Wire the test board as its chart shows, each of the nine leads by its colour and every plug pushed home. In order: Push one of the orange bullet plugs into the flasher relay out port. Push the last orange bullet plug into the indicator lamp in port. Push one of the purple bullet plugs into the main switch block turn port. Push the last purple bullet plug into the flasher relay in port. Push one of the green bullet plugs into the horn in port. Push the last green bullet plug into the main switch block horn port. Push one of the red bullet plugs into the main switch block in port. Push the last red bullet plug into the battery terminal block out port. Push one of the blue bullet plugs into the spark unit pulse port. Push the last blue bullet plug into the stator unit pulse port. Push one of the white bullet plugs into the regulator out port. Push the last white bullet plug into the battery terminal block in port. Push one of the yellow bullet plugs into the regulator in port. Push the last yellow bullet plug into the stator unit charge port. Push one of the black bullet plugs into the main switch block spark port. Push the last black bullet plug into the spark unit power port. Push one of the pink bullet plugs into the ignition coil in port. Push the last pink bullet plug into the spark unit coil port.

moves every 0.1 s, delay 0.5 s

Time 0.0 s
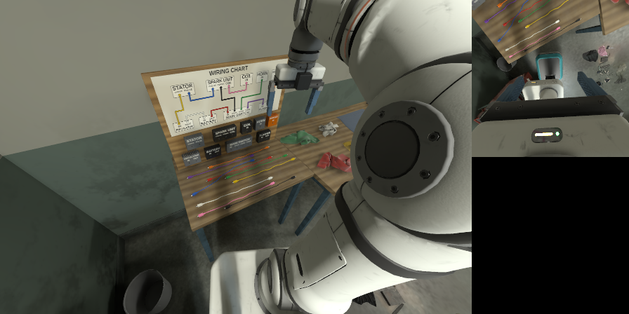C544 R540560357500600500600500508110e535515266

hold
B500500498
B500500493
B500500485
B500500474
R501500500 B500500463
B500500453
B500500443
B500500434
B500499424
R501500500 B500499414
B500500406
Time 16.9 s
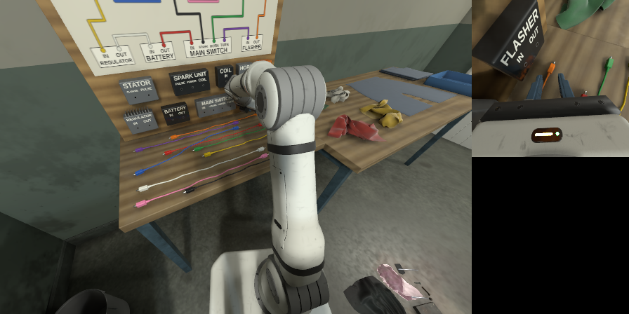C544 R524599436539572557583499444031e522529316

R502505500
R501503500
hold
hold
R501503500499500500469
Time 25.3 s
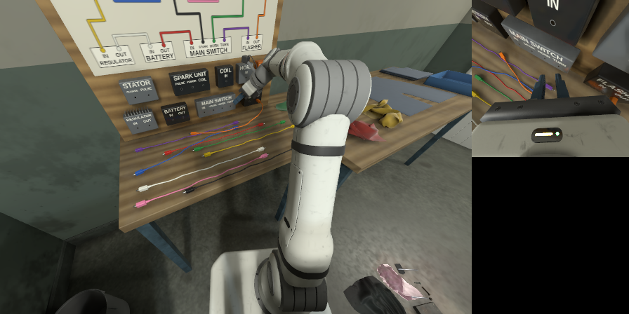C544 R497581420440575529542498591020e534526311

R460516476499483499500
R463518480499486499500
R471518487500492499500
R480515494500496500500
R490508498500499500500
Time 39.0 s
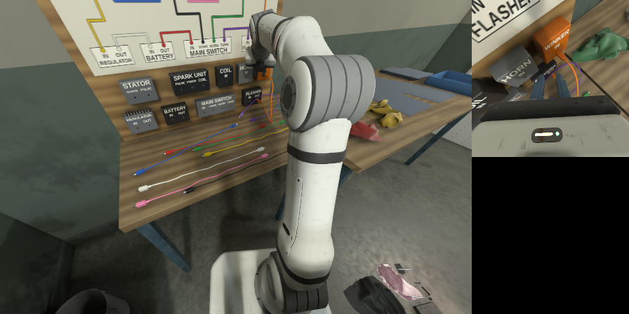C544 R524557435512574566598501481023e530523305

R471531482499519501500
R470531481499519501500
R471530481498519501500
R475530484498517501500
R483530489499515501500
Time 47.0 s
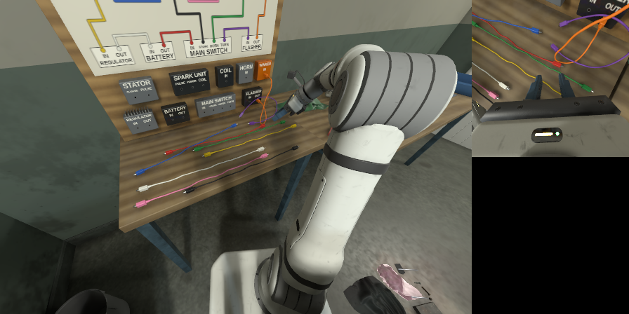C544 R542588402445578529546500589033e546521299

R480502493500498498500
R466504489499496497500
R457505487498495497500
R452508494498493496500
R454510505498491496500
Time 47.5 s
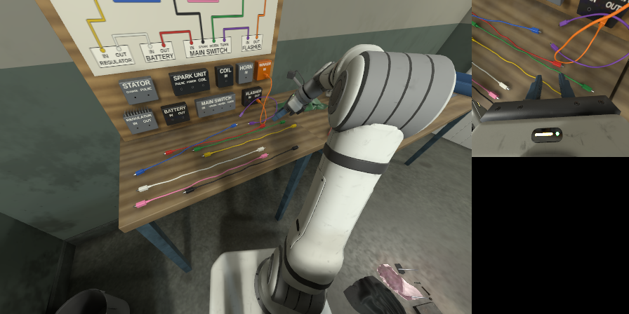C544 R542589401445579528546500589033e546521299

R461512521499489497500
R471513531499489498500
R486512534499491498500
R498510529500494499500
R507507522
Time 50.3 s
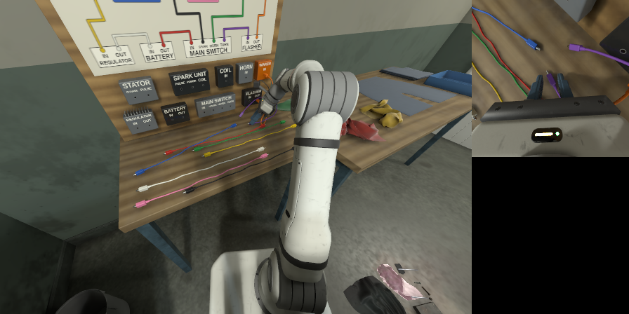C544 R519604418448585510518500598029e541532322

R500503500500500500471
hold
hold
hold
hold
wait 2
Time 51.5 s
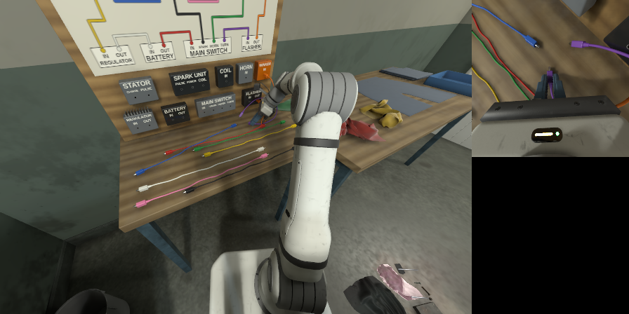C544 R519606418447585510518500598011e541533323

R474490483
R471494481
R469496480
R468496480
R469496480500501500500
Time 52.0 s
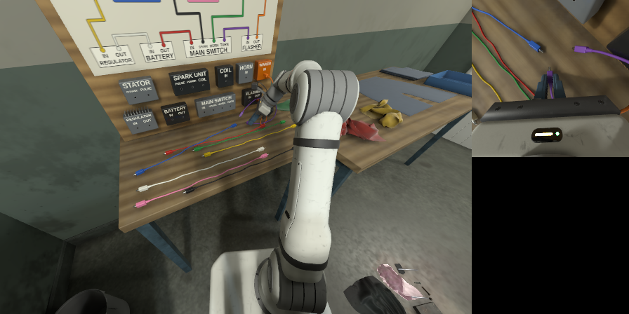C544 R516604416448585510518500598011e540531320

R469496480500503500500
R470496479500505500500
R470496478500506500500
R474496480500506501500
R479496484500505501500
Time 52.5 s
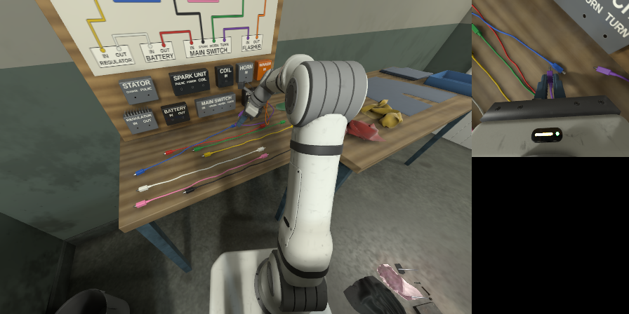C544 R501601406448585510518500598011e534526311

R486497490500504500500
R493499495
hold
R500500500
hold
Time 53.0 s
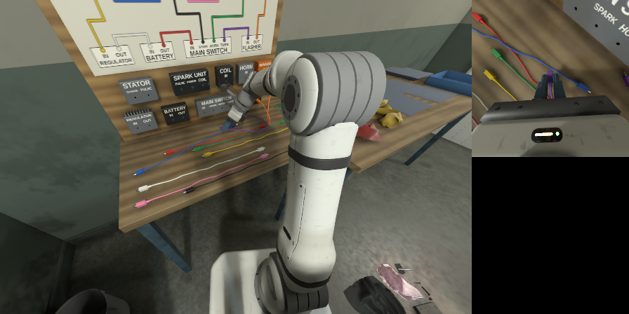C544 R485599395449585514526500596011e530521300

hold
hold
R500500501
hold
hold
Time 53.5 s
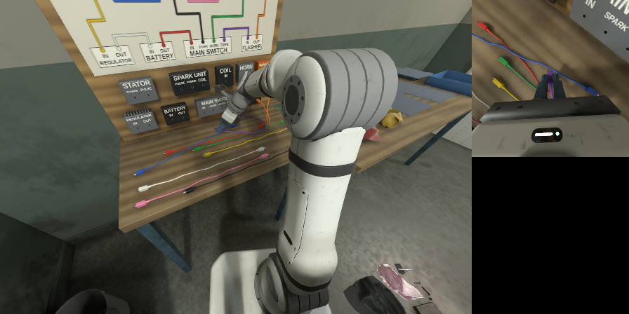C544 R482599393449585516530500595011e529520297

hold
R505498495500503500500
R510495490500508500500
R515490487500513500500
R518489488500516500500
R520489494500517500500
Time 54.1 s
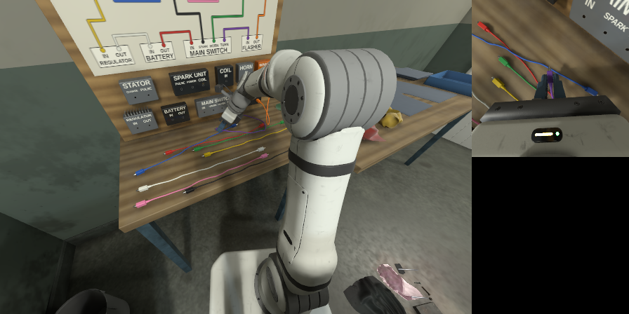C544 R482599393449585516530500595011e529520297

R520490502500518500500
R518492514500519500500
R516494523500519500500
R515495531501519501500
R515496535501518501500
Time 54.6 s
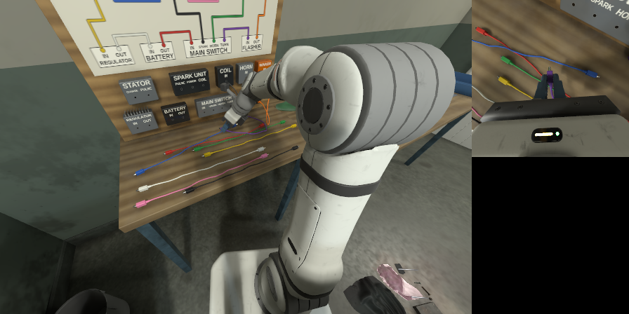C544 R488595388453584526548500588011e531517288

R514496538501518500500
R511497539501518500500
R505498537501514500500
R499500534501510500500
R495501528
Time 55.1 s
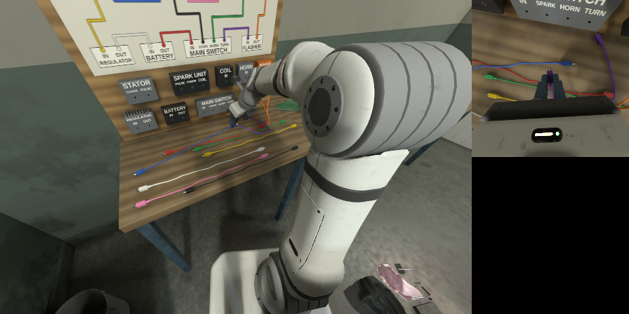C544 R497592398463584540574500567011e532517286

R493502521500502500500
R495501511
hold
R500499500501500500500
hold
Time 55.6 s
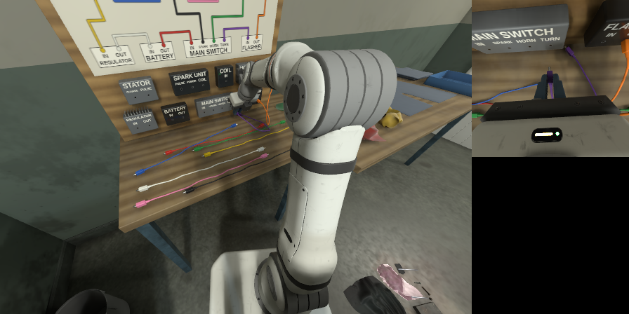C544 R500591417474584548588500547011e530520298

hold
R498499504
R495499509
R494500511
R495500511
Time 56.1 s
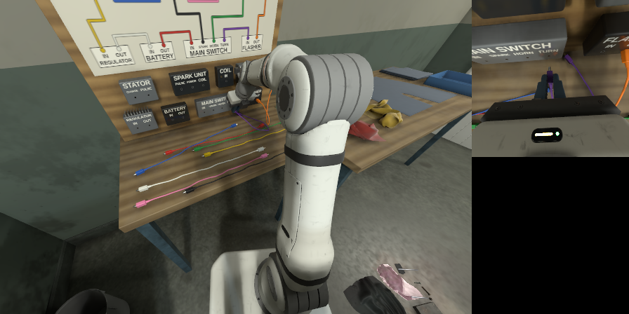C544 R498591421475584549588500547011e529522303

R496500509
R496500509501500501500
R496499508
R494501511
R494502512501501501500
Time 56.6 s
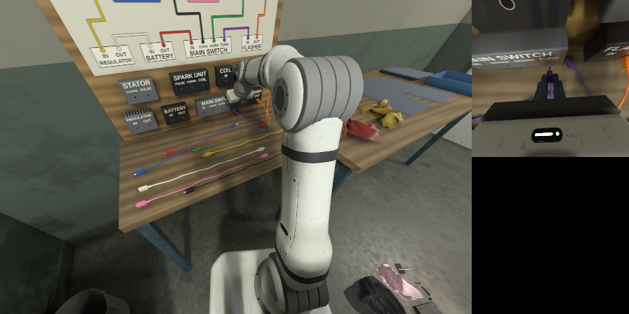C544 R497591425475584549588500547011e528524306

R494502511
R498502505501500500500
R500502501
R500502500501500500500
hold
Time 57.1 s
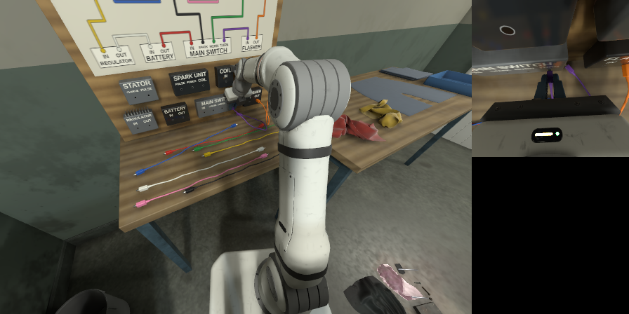C544 R495591429474583549588500547011e527525310

R500501500
hold
hold
R500501499
R499501498
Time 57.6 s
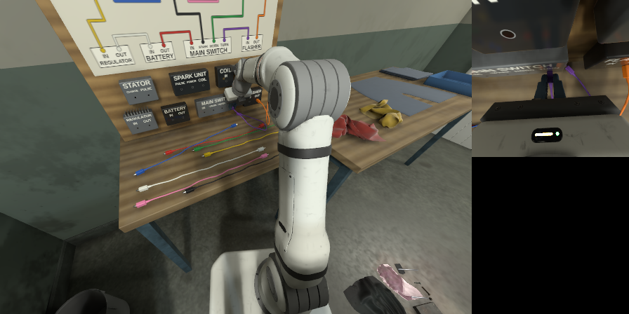C544 R495591428475583549589500546011e527525310

hold
hold
R499501498499499500510
R499501498499499500509
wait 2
R502496497
R505491491
R511488489501499501511
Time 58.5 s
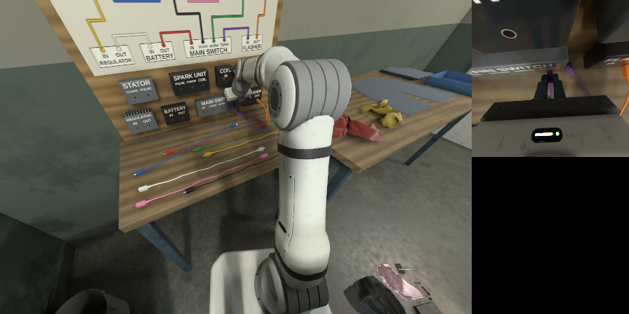C544 R495591428475583550589500546011e527525309

R518492492503497502500
R526500499506494504500
R531509506508491505500
R530516512509491505500
R522520517508493505500
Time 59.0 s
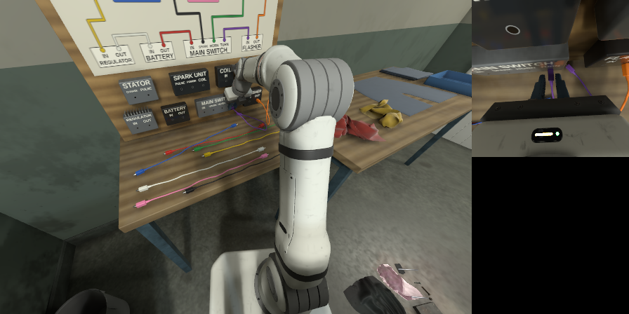C544 R495590426474583549588500547020e527524308

R511519516505495503500
R502516513
R497510509501499501500
R497504504
hold
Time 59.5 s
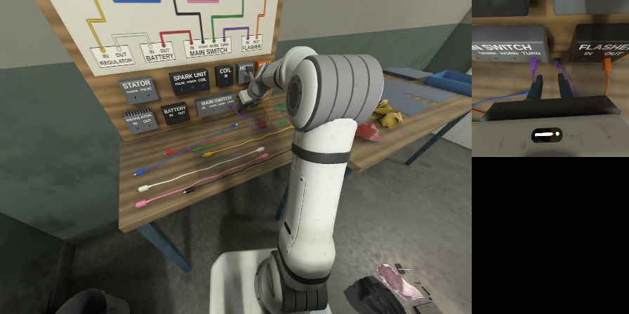C544 R508591427463576554583500556031e533523306

hold
hold
R497505505500498500500
R493510509500496500500
R490514514500495500500
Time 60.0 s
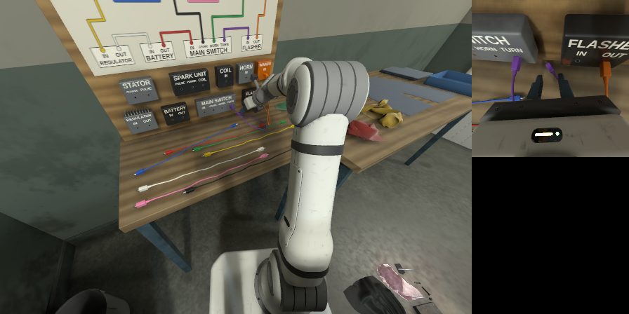C544 R510598433458572556580501560031e535526312

R490513513500494500500
R492512511500495500500
R494511508500496500500
R495507505
R497506503
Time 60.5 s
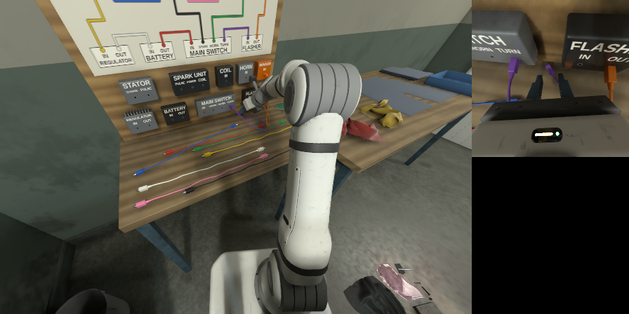C544 R508601435456572554578500563031e535528315

R498504501
hold
hold
R499503500500500500469
hold
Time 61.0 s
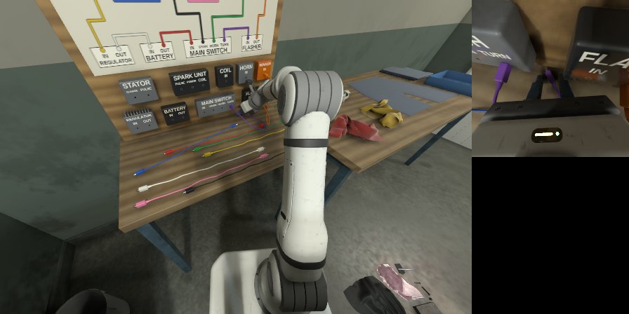C544 R505606440453572551573500568031e534532322

hold
hold
hold
hold
R501502500
R505494496
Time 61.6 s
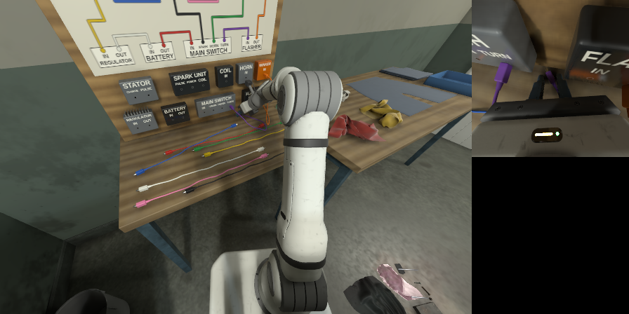C544 R504606440452571551573500568020e534533323

R509483491
R511465490500502500500
R508452492500503500500
R505445496500504500500
R504443498501505500500
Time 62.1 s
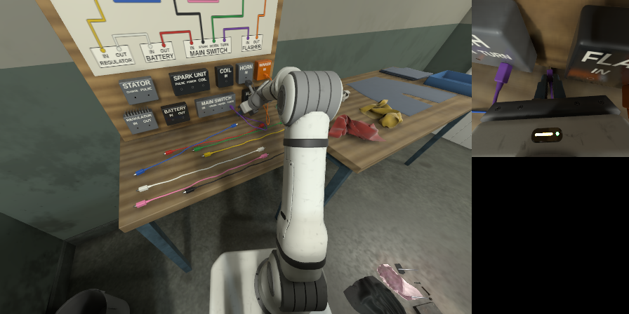C544 R504606440452571551573500568011e534533322

R505444497501506500500
R508446493500506500500
R517458484500507500500
R527474475501508500500
R534493466501507501500
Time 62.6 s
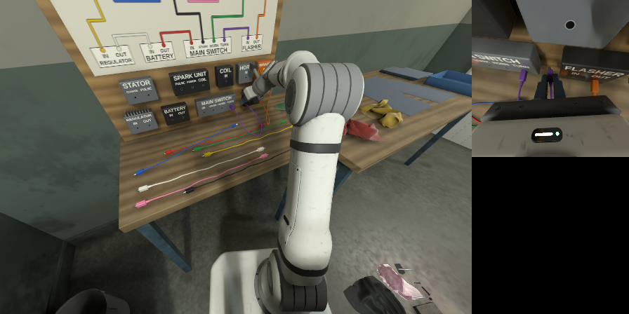C544 R509582436455571554577500564011e535526312

R536508463500506501500
R536519465500505500500
R532524470500505499500
R520530485500504500500
R507535503499503500500
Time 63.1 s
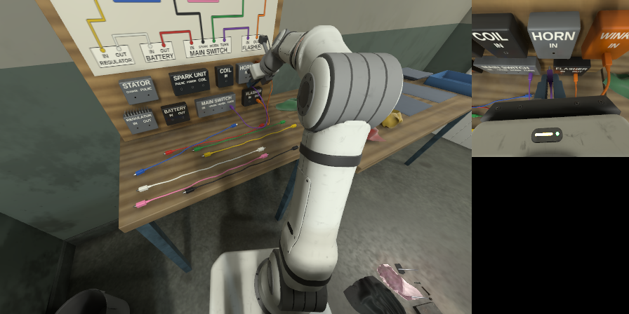C544 R517565428462571560584499554011e536522303

R494538521
R485536531
R483528533
R484519531
R486510526
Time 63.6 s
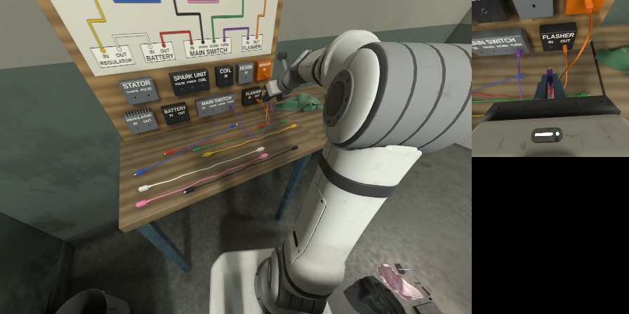C544 R532576415466570563588500547011e538517287

R488505521
R494502512
R498500504
hold
hold
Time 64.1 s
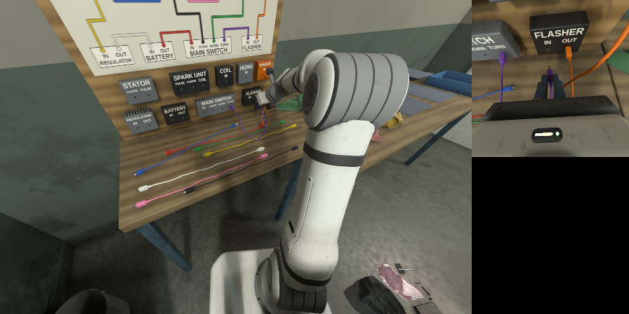C544 R525591430467571562589500546011e538522303

hold
R498498505
R495496510
R494497512501500500500
R495498510
R496499509
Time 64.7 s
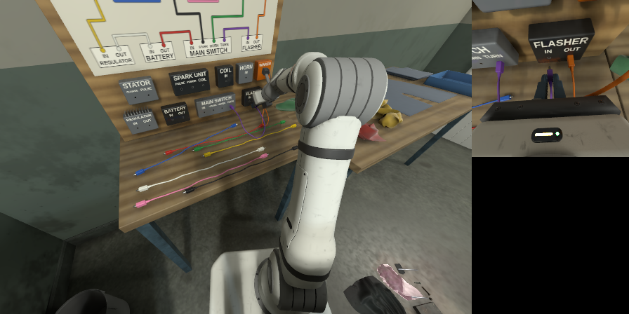C544 R523592434467571563589500546011e538524308

R495500509501500501500
R494500511
R494500511
R497500505501500500500
R500500499500500500500
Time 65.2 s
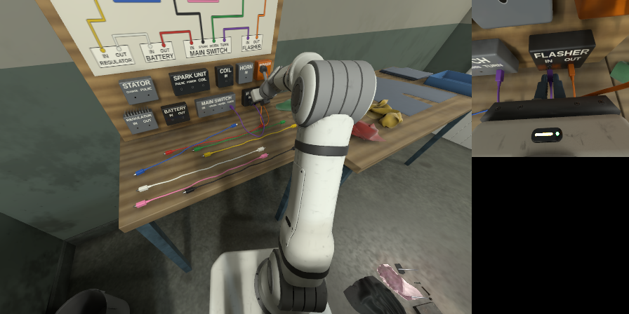C544 R520590439467570563589500546011e537526311

R501500498
hold
hold
R501500498500500500510
R501500498500500500509
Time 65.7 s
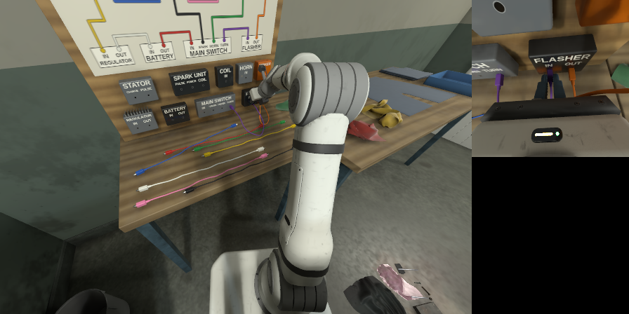C544 R519590440467570563589500546011e537527313

hold
hold
R502496496
R506490489
R511481479
R515473472
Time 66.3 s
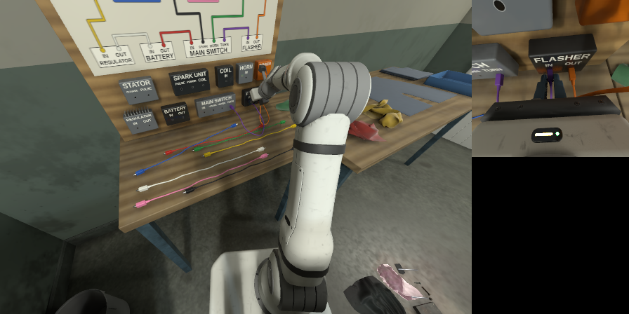C544 R520591440467570563589500546017e537527313

R517466467
R518463465
R521468466499503499511
R524478468498508499500
R526492474498513500500
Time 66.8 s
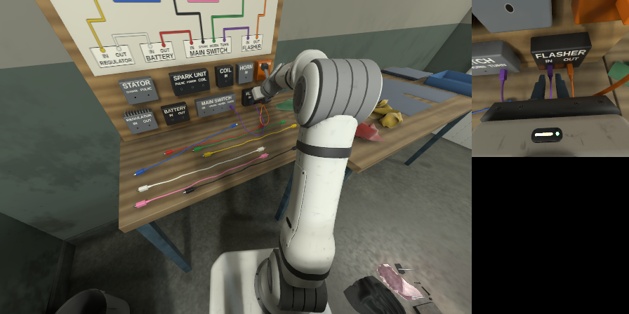C544 R522587436467570563589500546020e537524308

R525505481498517500500
R524515487497519499500
R522520489497519499500
R522521490498519499500
R521521491498519500500
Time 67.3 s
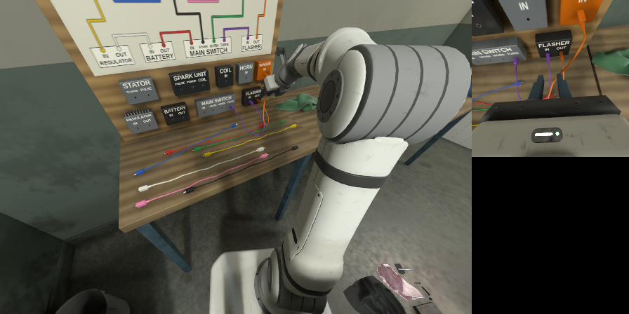C544 R532571419470571564591500542030e538518289

R518520493497519500500
R515519495497519500500
R511517499498519500500
R507515502498519500500
R504513506498519500500
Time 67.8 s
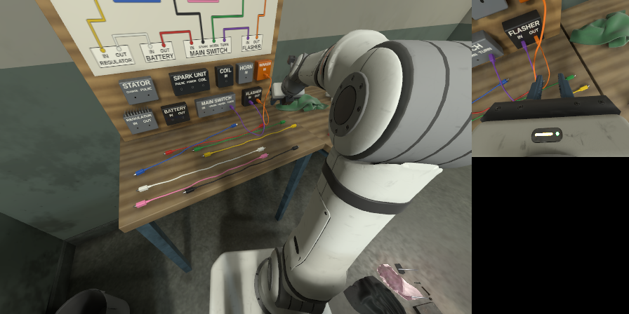C544 R545578411492573568599501511031e537516281

R501512509498519501500
R500513512498519501500
R502516516498518500500
R504518517498514500500
R506517515499508501500
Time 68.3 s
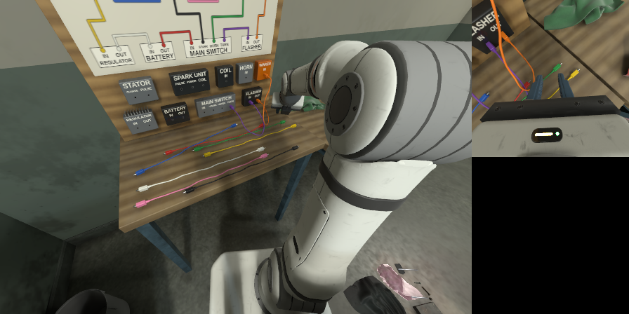C544 R552587409514576563597501477031e537516283

R505511510
R503505505
hold
R500500500
hold
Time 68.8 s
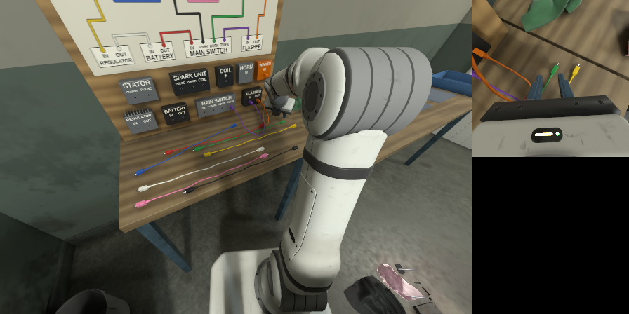C544 R553595416532579553586499449031e535520296

R502504501
R506511503500499500500
R509517504500498500500
R510517504500498500500
R508514502500498500500
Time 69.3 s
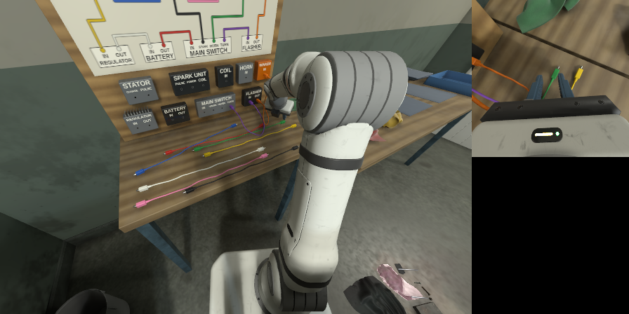C544 R554598419533579552585500447031e535521300

R505511502
R503507501
R501504501
hold
hold
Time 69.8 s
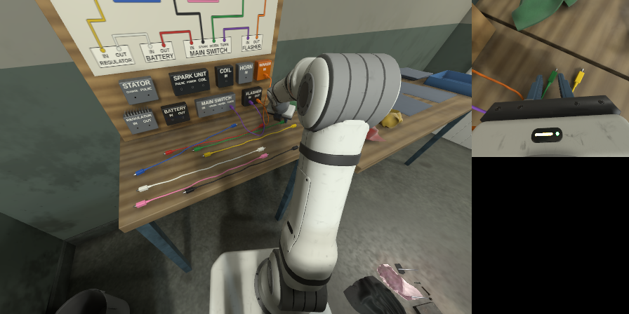C544 R557604420531579553586500449031e536522303

hold
R501503500500500500469
hold
hold
hold
hold
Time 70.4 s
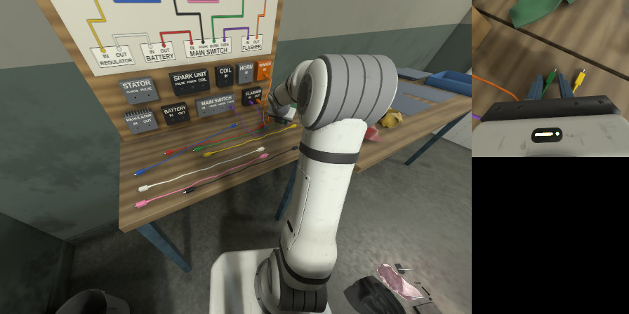C544 R558606421531579553586500449031e537523305

hold
R500501500
R497492498
R495482493
R501474482500501500500
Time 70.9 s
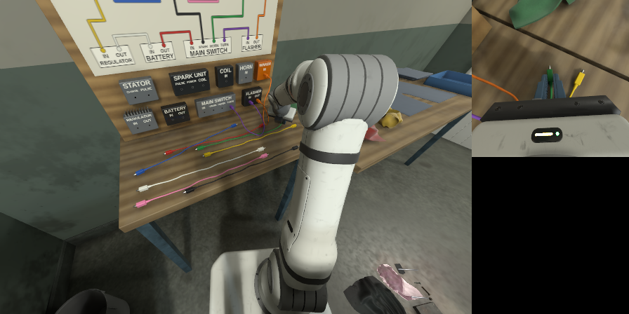C544 R559606421531578554586500450011e537523305

R510474471
R517475462500500500500
R519474457500497500500
R514470456500493500500
R506466460499488500500
R493463476499484500500
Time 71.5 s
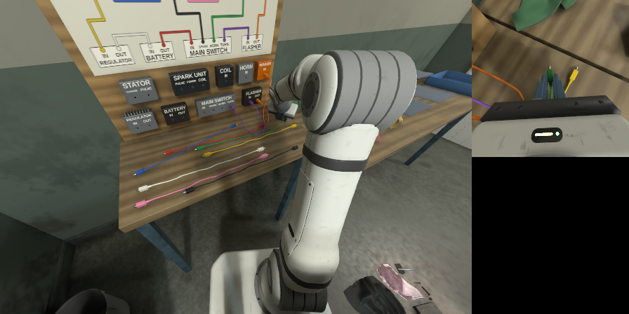C544 R558599416532579553586500449011e537521299

R483463493500481500500
R475463508500480500500
R471464515500480500500
R468467519500480500500
R467472521501480500500
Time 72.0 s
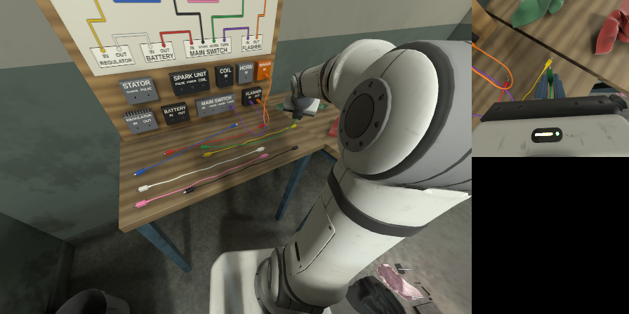C544 R565584395525579557592500460011e537515275

R466477523501480500500
R465483525501480500500
R462490528501480501500
R462496529501480501500
R461501531500481500500
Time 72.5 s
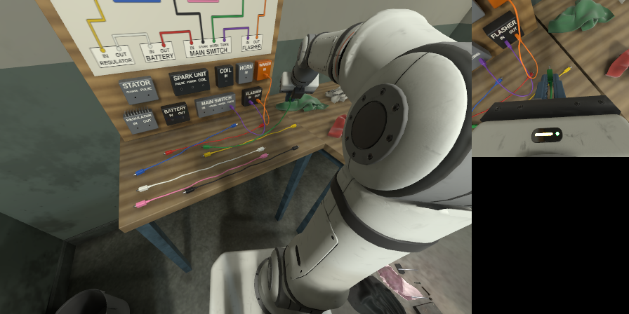C544 R551566400504578562600500494011e536515271

R462502532501482500500
R467503532501486501500
R474503529501491501500
R481503525500495500500
R487502520500498500500
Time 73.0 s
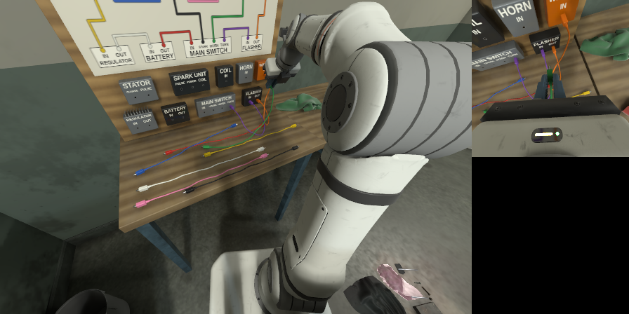C544 R532560414482578560596500529011e537516284

R494502512
hold
hold
hold
hold
